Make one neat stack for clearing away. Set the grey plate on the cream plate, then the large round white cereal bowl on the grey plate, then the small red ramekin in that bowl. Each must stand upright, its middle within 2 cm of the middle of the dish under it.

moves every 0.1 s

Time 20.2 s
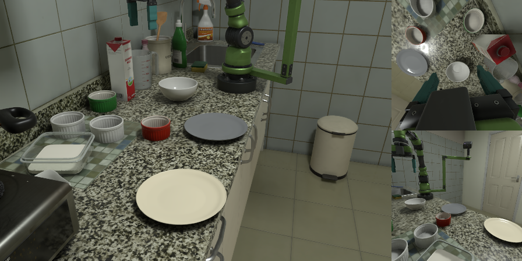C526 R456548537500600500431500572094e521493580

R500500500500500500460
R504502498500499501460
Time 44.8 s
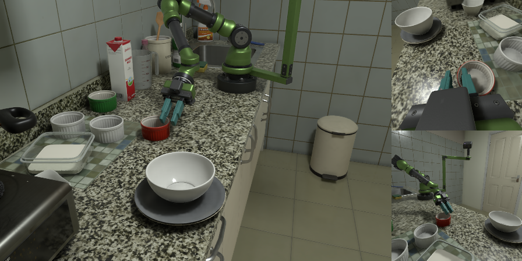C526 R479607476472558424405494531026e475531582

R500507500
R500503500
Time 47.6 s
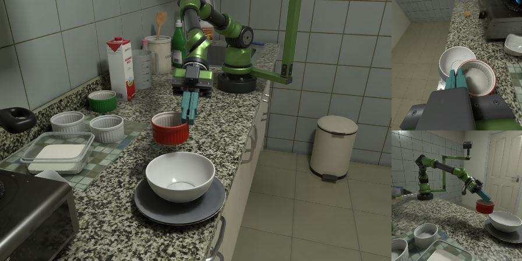C526 R497582420490559420400495509006e496529545

R515502448500494500500
R513504455500495500500
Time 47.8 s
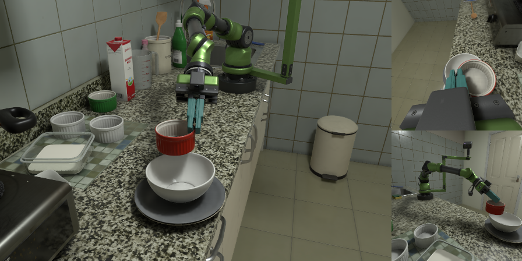C526 R500582409494559419400496504006e501539536

R510506464500496500500
R507508476500497500500
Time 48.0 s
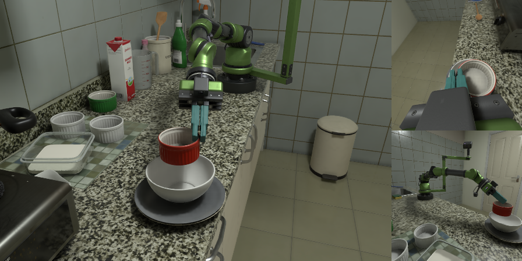C526 R503583403497559419400496501006e508547528

R503512486500498500500
R500509494500499501500
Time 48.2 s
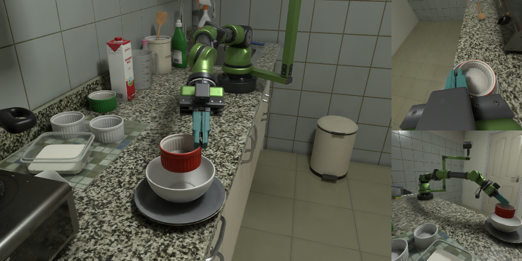C526 R503585400498559419400496500006e512552525

hold
hold
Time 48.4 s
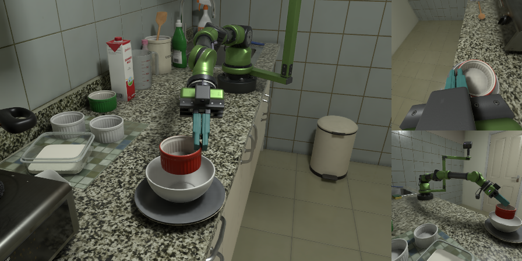C526 R503586400498559419400496500006e513553524

hold
hold
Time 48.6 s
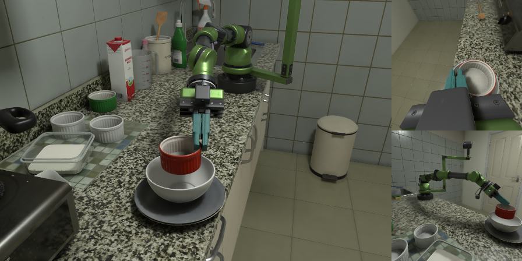C526 R503586400498559419400496500006e513553524

R499500500
hold
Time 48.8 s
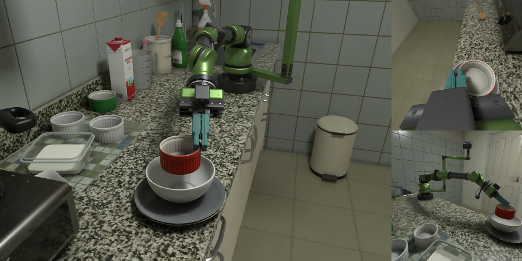C526 R503586400498559419400496500006e513553524

hold
R500500500
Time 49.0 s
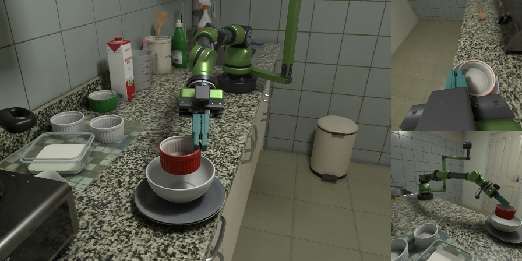C526 R503586400498559419400496500006e513553524

hold
hold
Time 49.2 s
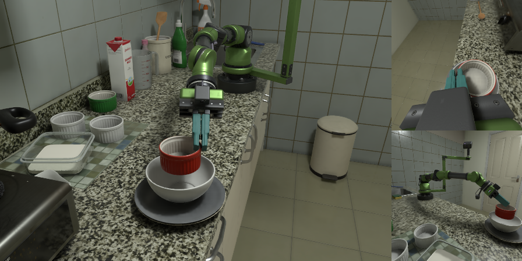C526 R503586400498559419400496500006e513553524

R499505499
R499512499
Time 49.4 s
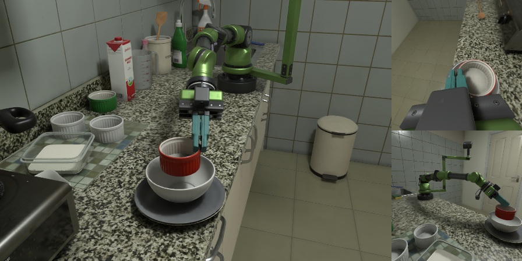C526 R503587400498559419400496500006e513554524

R500521498
R499526498
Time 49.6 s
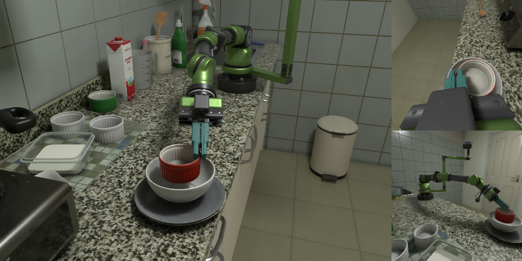C526 R503592400498559419400496500006e513556524

R500525499
R500520500
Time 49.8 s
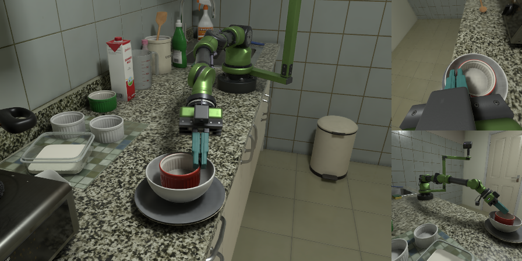C526 R503596399498559419400496500006e513559523

R500515500
R500511500
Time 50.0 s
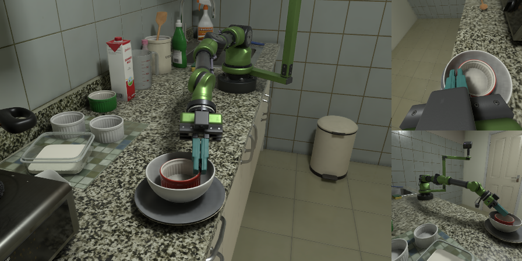C526 R503601400498559419400496500006e513561523

R500506499
R500503499500500500511
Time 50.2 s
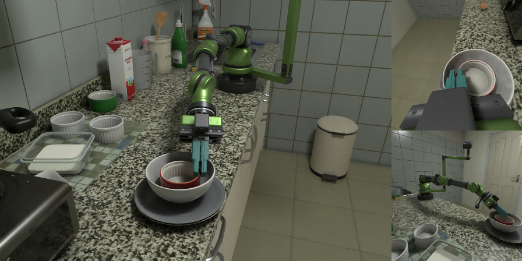C526 R503601399497559419400495500006e514562523

hold
hold
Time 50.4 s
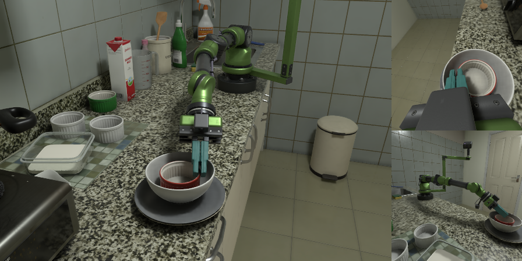C526 R503601399498558419400496500006e514562523

hold
hold
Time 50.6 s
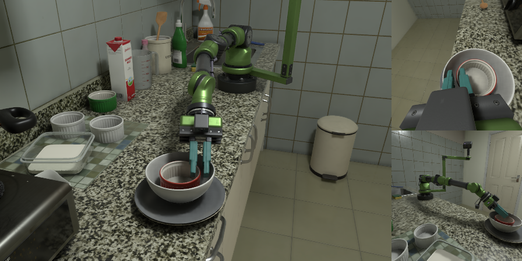C526 R503602399498559419400496500017e514562523

hold
hold
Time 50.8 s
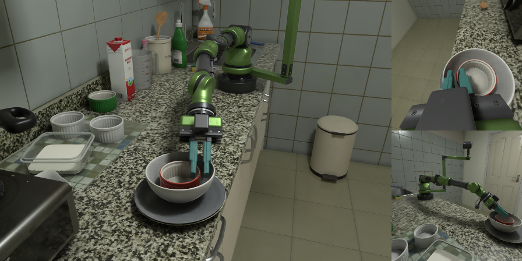C526 R503602399498559419400496500017e514562523

hold
hold
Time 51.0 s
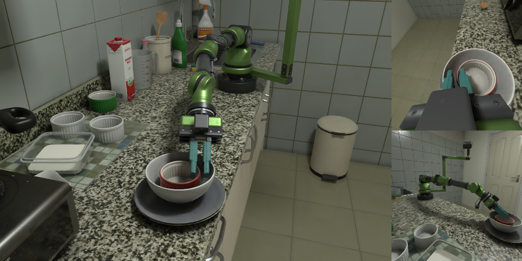C526 R503602399498559419400496500017e514562523

hold
hold
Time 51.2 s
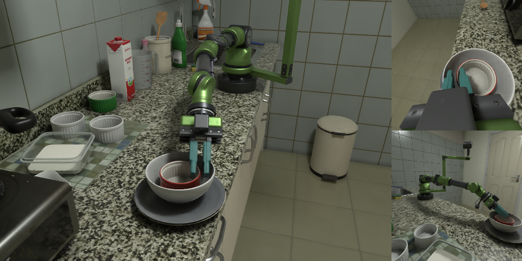C526 R503602399498559419400496500017e514562523

R501500500
hold
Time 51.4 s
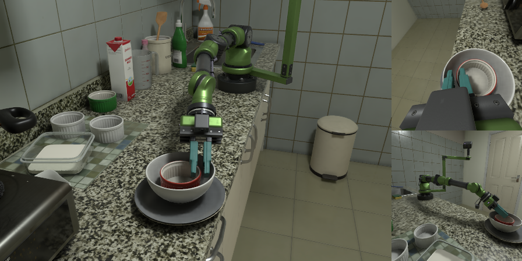C526 R503602399498559419400496500017e514562523

hold
hold
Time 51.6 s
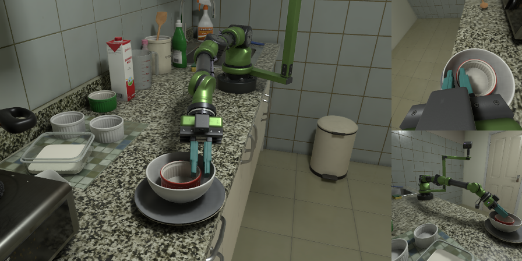C526 R503602399498559419400496500017e514562523

R500494500
R500487500
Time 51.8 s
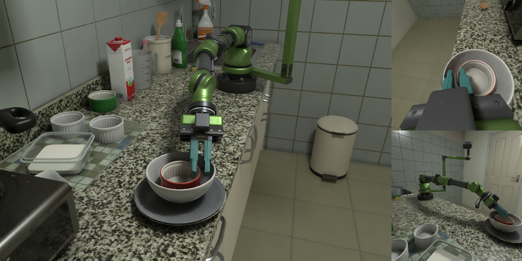C526 R503600399498559419400496500017e514561523

R500478502
R500472504500500500540
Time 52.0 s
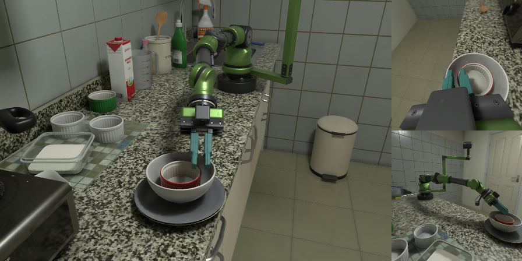C526 R503595400498559419400496500017e513559523

R501465509500500500540e485476511
R503462513500500500540
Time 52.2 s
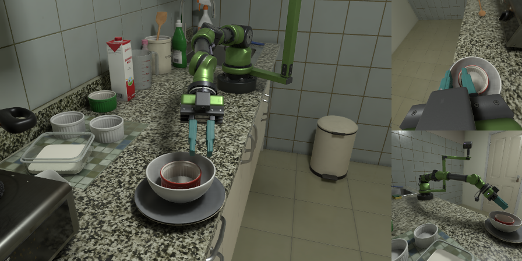C526 R504587402498559419400496500032e510554525

R504465516500500500540
R504473517500500500540
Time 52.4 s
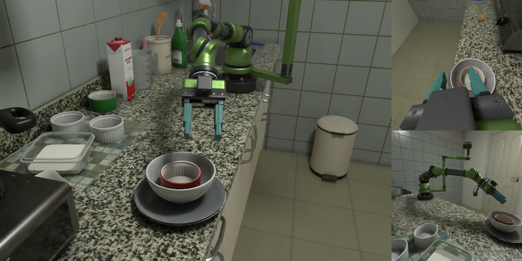C526 R504580405497559419400496500057e507547529

R503481514500500500540
R502486510
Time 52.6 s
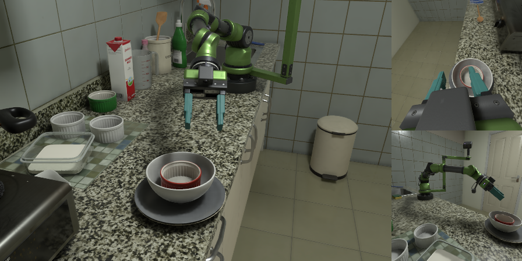C526 R505577408497558419400496500061e504541532

R501493505
hold
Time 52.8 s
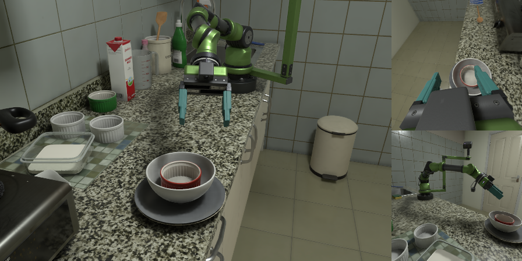C526 R505575409497559419400496500090e503540533

hold
hold
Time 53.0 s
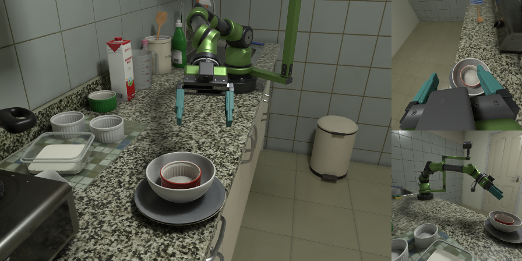C526 R505575409497559419400496500094e503540533

R500500500
hold
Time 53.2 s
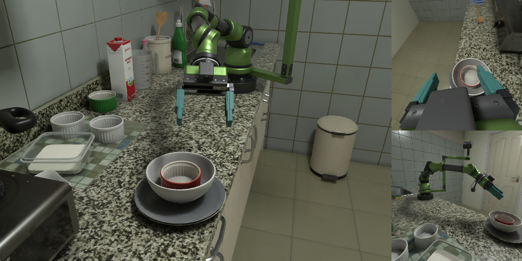C526 R505575409497559419400496500094e503540533

hold
hold
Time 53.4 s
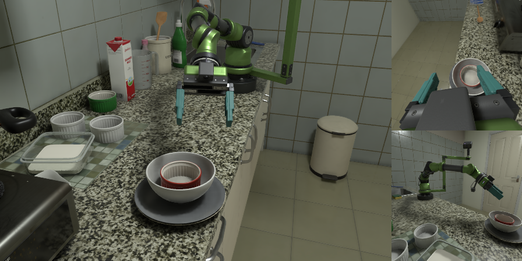C526 R505575409497559419400496500094e503540533

hold
hold
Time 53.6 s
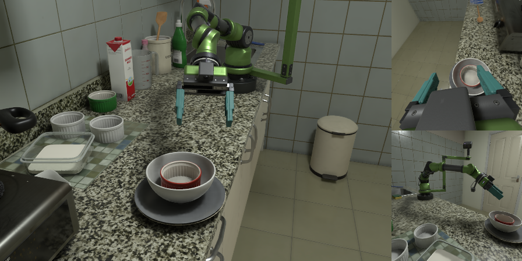C526 R505575409497559419400496500094e503540533

hold
hold
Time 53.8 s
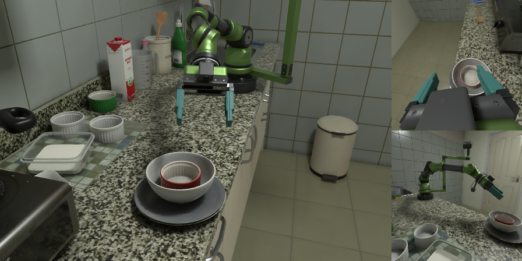C526 R505575409497559419400496500094e503540533

hold
hold
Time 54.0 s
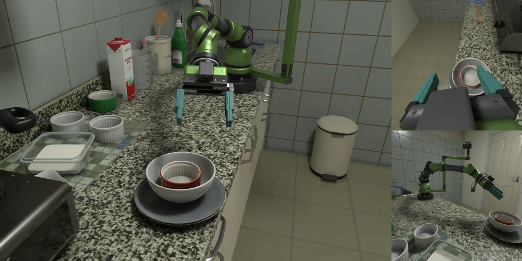C526 R505575409497559419400496500094e503540533

hold
hold
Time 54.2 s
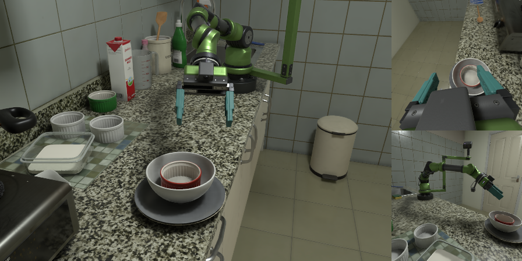C526 R505575409497559419400496500094e503540533

hold
hold
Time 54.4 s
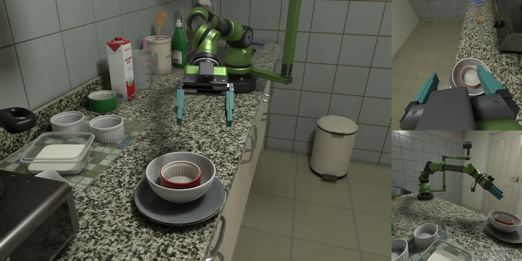C526 R505575409497559419400496500094e503540533

done
